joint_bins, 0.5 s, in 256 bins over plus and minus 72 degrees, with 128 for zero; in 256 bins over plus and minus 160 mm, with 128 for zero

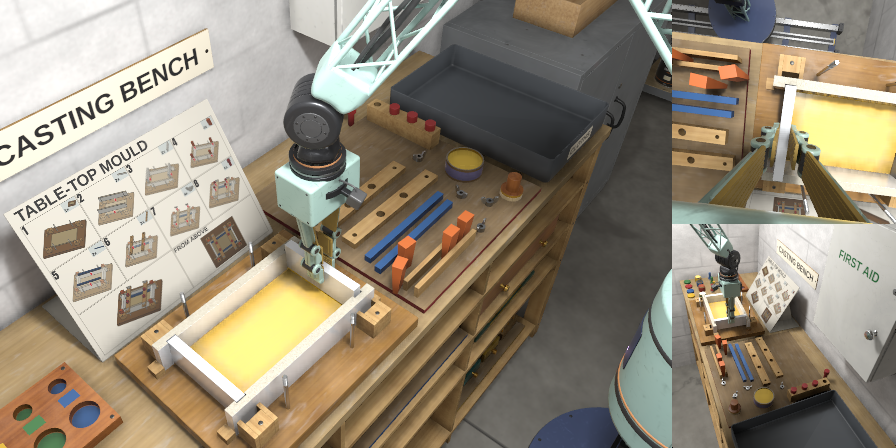R joints -32 35 110 0 35 33, 634 383 101, 0 0 -100, 2 100 0, 17. Torso joints 131. Camera 85 977 996, 47 -54 -70, -76 -65 0

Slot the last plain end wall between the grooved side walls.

128 130 129 128 126 128 15 128
